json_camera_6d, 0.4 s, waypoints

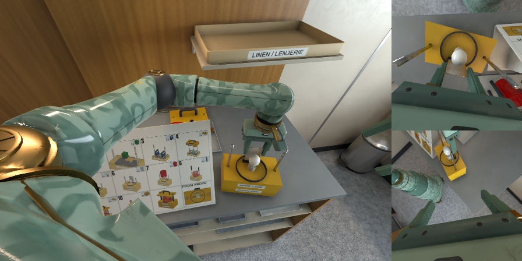R 427 45 412, -47 47 75, 36 -67 65, 110. L 195 68 577, 0 69 72, -99 -8 7, 48. Base. Head 39 46. Camera 617, 0 -69 -72
{"right": {"position": [0.427, 0.045, 0.412], "rotation": [-0.809, -0.571, -0.142, 0.358, -0.670, 0.650], "gripper": 0.110}, "left": {"position": [0.195, 0.068, 0.577], "rotation": [-0.109, 0.719, -0.686, -0.994, -0.082, 0.072], "gripper": 0.048}, "base": [0.000, 0.000, 0.000], "head": [0.680, 0.802]}

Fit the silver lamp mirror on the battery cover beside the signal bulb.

{"right": {"position": [0.426, 0.046, 0.412], "rotation": [-0.809, -0.571, -0.142, 0.359, -0.670, 0.650], "gripper": 0.110}, "left": {"position": [0.195, 0.075, 0.584], "rotation": [-0.109, 0.723, -0.682, -0.994, -0.083, 0.071], "gripper": 0.043}, "base": [0.000, 0.000, -0.001], "head": [0.678, 0.802]}
